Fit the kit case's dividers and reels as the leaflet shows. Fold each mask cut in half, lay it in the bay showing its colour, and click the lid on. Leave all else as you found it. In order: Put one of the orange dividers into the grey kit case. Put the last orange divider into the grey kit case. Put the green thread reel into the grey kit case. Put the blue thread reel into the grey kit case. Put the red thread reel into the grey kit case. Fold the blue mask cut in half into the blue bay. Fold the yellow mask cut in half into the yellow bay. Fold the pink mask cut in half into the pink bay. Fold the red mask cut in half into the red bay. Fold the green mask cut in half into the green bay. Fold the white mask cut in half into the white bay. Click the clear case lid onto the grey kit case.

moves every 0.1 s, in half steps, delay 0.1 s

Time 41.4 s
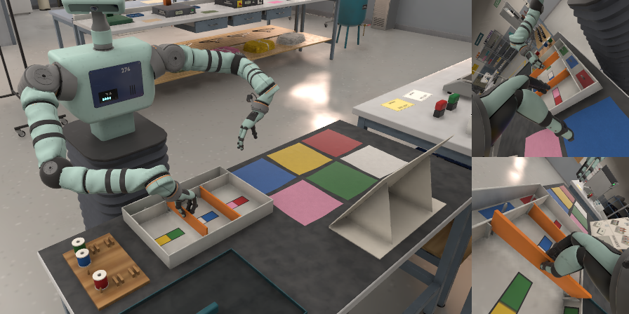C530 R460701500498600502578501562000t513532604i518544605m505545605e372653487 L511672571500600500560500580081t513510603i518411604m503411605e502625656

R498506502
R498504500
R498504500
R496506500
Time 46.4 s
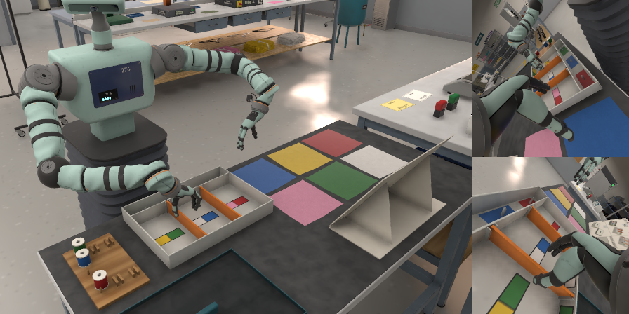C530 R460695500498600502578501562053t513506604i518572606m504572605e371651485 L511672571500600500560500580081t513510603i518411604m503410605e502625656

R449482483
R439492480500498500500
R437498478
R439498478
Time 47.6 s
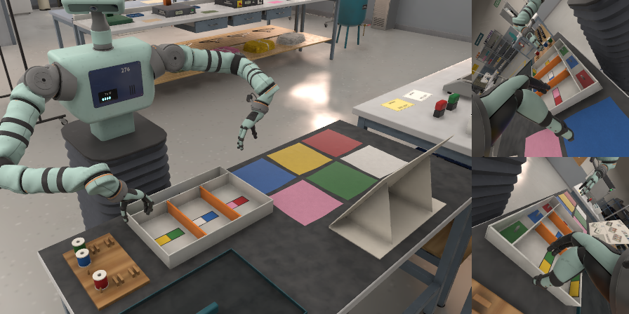C530 R423691486499600501577500563054t513506604i518573606m504572605e335646478 L511672571500600500560500580081t513510603i518411604m503411605e502625656

R439498478e450492509
R437498478
R437498480
R439498480500500500500
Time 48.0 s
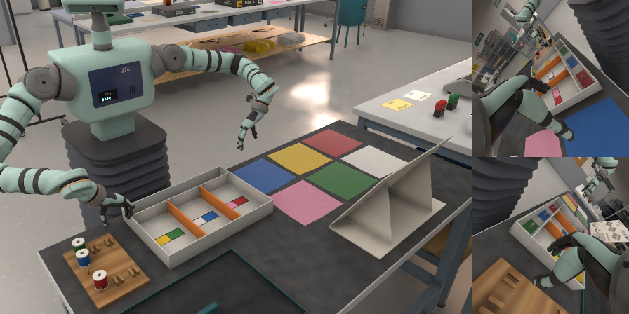C530 R409691481499600501577500564054t513506604i518573606m504572605e323644480 L511672571500600500560500580081t513510603i518411604m503411605e502625656

R439498480
R439498480500498500500
R439498480
R441500480
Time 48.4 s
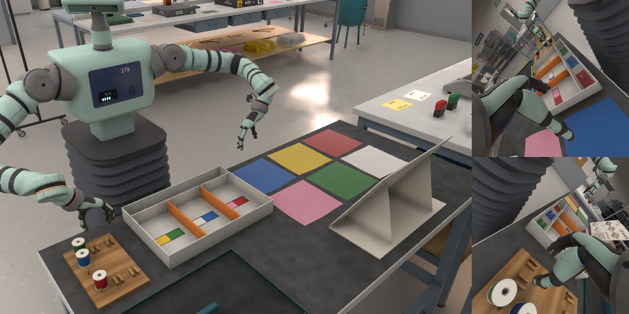C530 R396691476500600501577500564054t513506604i518573606m504572605e312639483 L511672571500600500560500580081t513510603i518411604m503411605e502625656

R445504481498500500500
R453514485
R471532490
R488546495
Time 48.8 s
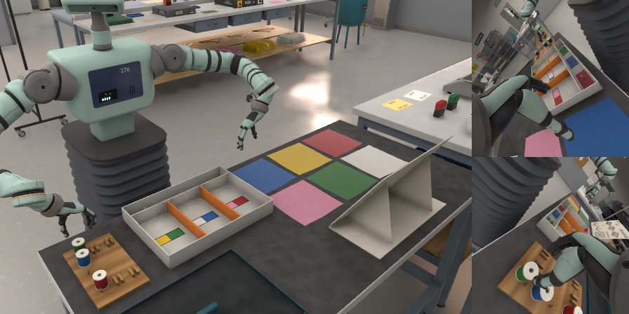C530 R384693472500600500576500564054t513506604i518573606m504572605e304636486 L511672571500600500560500580081t513510603i518411604m503411605e502625656

R494548500
R498542502
R500530502
R498520500
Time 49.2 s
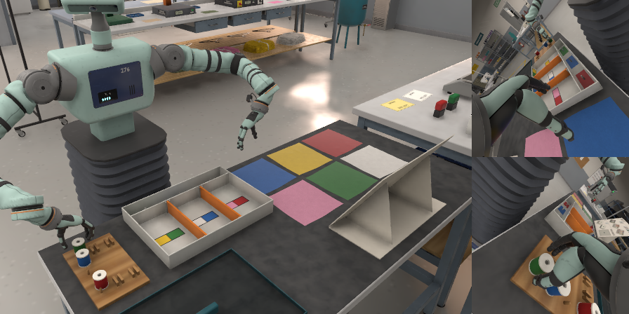C530 R382704471500600500576500565054t513506604i518573606m504572605e305641488 L511672571500600500560500580081t513510603i518411604m503411605e502625656

R498510502
hold
hold
hold
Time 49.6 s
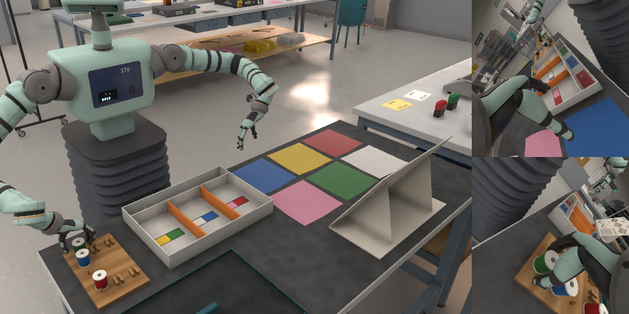C530 R382707471500600500577500564054t513506604i518573606m504572605e306643489 L511672571500600500560500580081t513510603i518411604m503411605e502625656

hold
hold
R500498502
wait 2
R500496500
hold
Rt500507500i500496500m500494500
Rt500512500i500490500m500489500
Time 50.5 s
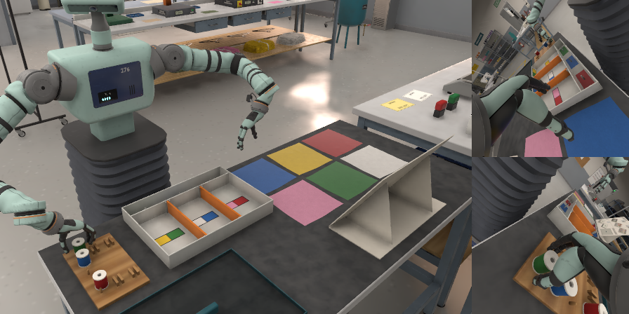C530 R383707471500600500577500564054t513506604i518573606m504572605e306643489 L511672571500600500560500580081t513510603i518411604m503411605e502625656

Rt500513500i500489500m500488500
R498498502t500511500i500489500m500489500
Rt500502500i499498500m500499500
Rt501507498i499495498m500498499
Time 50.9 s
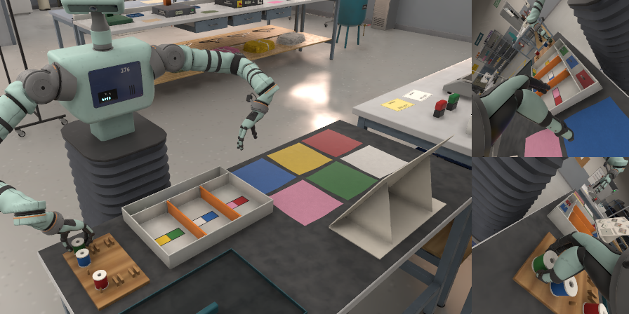C530 R383707471500600500577500564032t513517605i518562606m504561605e306643489 L511672571500600500560500580081t513510603i518411604m503411605e502625656

Rt501514497i499492498m500497499
Rt501516496i500490497m500495498
Rt501516496i500489497m500493498
Ri500488497
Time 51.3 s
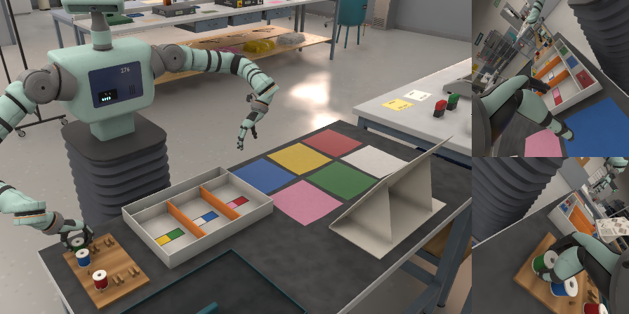C530 R382707471500600500577500564030t513519604i518561605m504561605e306643489 L511672571500600500560500580081t513510603i518411604m503410605e502625656

hold
Rt501516496i499489498
hold
R500492502
